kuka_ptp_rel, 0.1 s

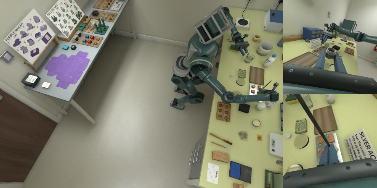R joints 78 39 -67 61 -65 83 109, 589 -189 884, 1 69 -72, 100 -1 1, 5. L joints 86 75 -98 135 -137 -6 -143, 401 85 975, 43 -90 -6, -90 -43 0, 24. Torso joints 268. Base. Camera -56 -1132 2184, -22 42 -88, 94 32 -8

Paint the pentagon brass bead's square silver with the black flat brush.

R: PTP_REL {A1 0.46, A2 -1.09, A3 -0.06, A4 -2.19, A5 -0.09, A6 0.58, A7 -0.89}
R: GRIP(0.5)
L: GRIP(0.1)
